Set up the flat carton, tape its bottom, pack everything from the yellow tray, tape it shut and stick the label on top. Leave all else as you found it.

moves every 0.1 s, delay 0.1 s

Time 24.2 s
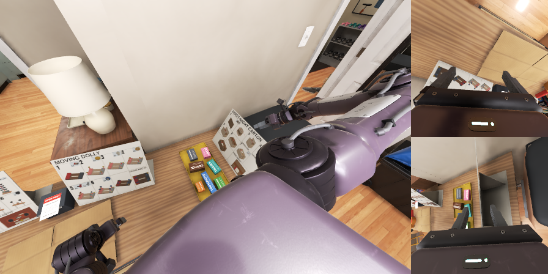C550 R574644387439575525578549540050e601539308 L407663262475594524431500428110e460624169 E454550

R500489498
R500480498
R500477498
R500478498e502492491
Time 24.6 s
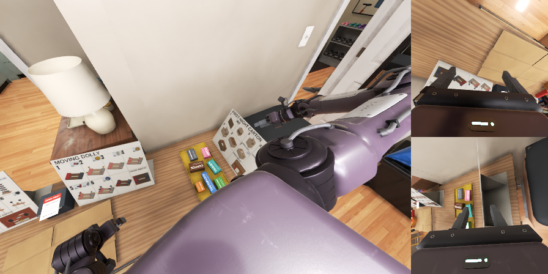C550 R574638387439575525578549540050e601535305 L407663262475594524431500428110e460624169 E454550

R500486498
hold
hold
hold
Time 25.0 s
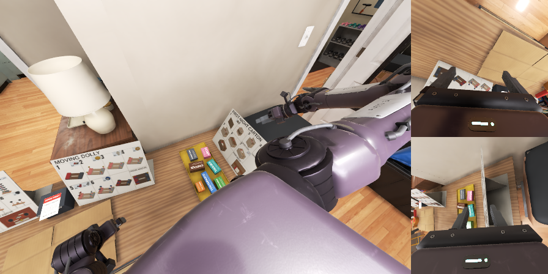C550 R574633387439575525578549540050e602534304 L407662262475594524431500428110e460624169 E454550

hold
hold
hold
R499499498
hold
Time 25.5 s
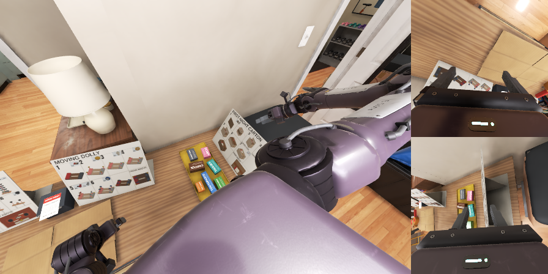C550 R574633387439575525578549540050e602534304 L407662262475594524431500428110e460624169 E454550

hold
hold
B500502500
B500508498
R499498498 B500515495
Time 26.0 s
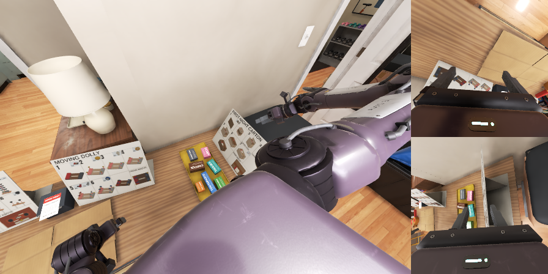C550 R573633387439575525577549540050e601534302 L406662262475594523431500428110e459624168 E454550

B499523492
B499531491
B499539489
B499545486
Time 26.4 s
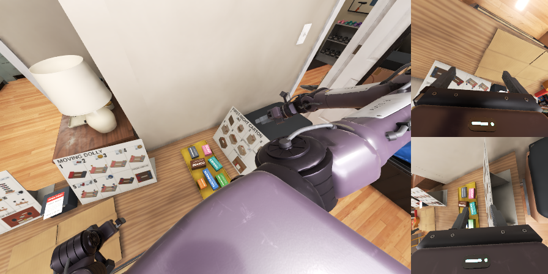C550 R573633386439575525577549540050e600533300 L406662261475594524431500427110e458624166 E454550

B500551484
B500556483
B499560481
B499564480
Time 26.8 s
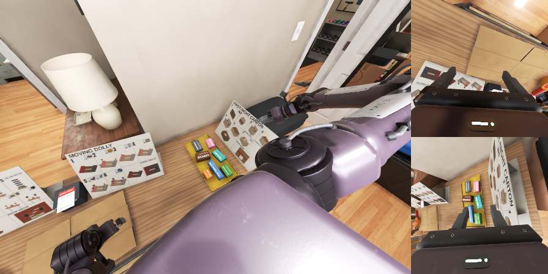C550 R573633387439575525578549540050e600533300 L406662262475594523431500427110e457624166 E454550

B500567480
B500569479
B499569478
B499569478
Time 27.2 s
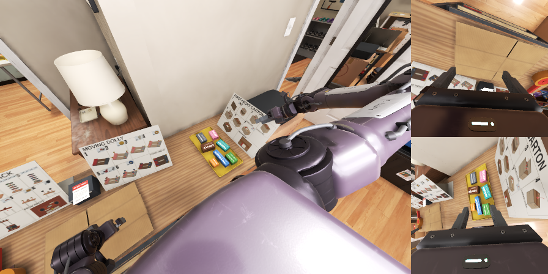C550 R573633387439575525578549540050e600534300 L406662262475594524431500427110e457624167 E454550

B500569479
B500567480
B499564481
B499560481
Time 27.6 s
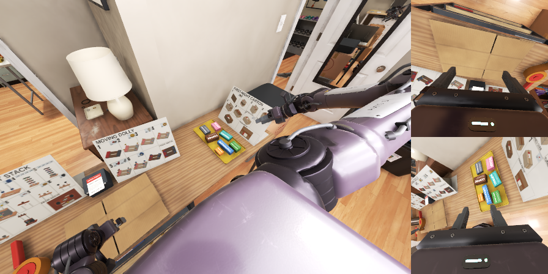C550 R574633387439575525578549540050e600534301 L407662262475594524431500427110e458624167 E454550

B499556482
B500550484
B500545486
B499538488
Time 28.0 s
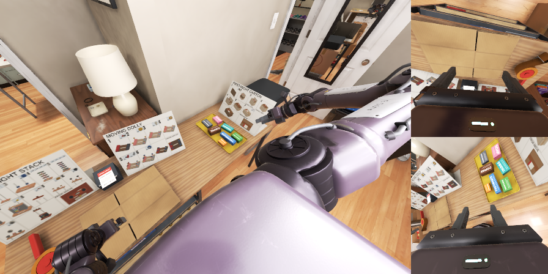C550 R574633388439575525578549540050e601534303 L407662263475594524431500428110e458624168 E454550

B499531491
B500524493
B500516495
B499508497
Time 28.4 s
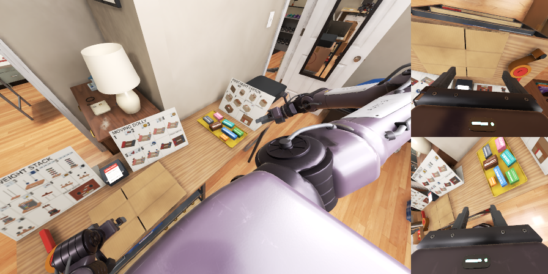C550 R574633388439575525578549540050e602534304 L407662263475594524431500428110e460624169 E454550

hold
hold
hold
hold
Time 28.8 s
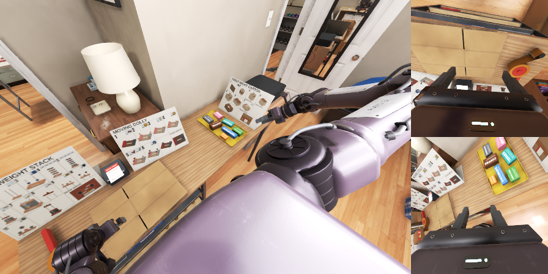C550 R574633387439575525578549540050e601534304 L407662262475594524431500428110e460624169 E454550

hold
hold
hold
hold
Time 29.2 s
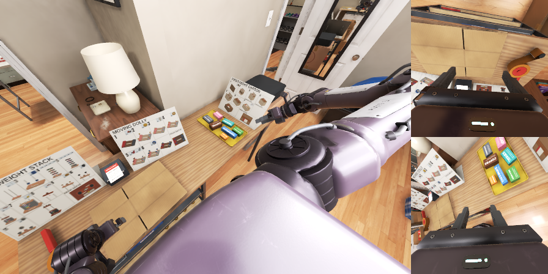C550 R574633387439575525578549540050e602534304 L407662262475594524431500427110e461624169 E454550

hold
hold
R500501498 L500503498
R500508498e500510501 L500510498e499509500
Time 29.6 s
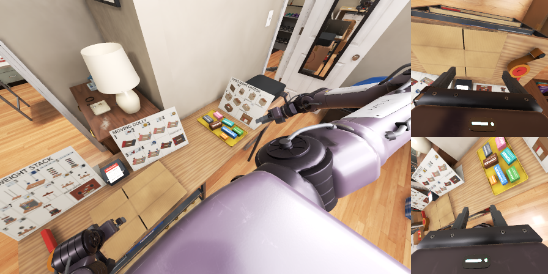C550 R574633387439575525578549540050e602534304 L407662262475594524431500428110e460624169 E454550

R500516498e500519501 L500517498e498518500
R499520499e500522501 L500520499e498522500
R500518499e500520500 L499517499e497521500
R500512499e500515500 L500512499e498515500
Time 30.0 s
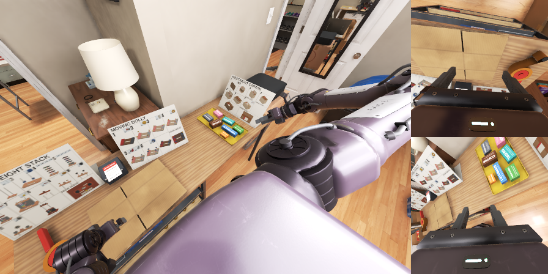C550 R573634387439575525578549540050e602535304 L407663262475594524431500428110e460625169 E454550

R500503498
hold
hold
hold
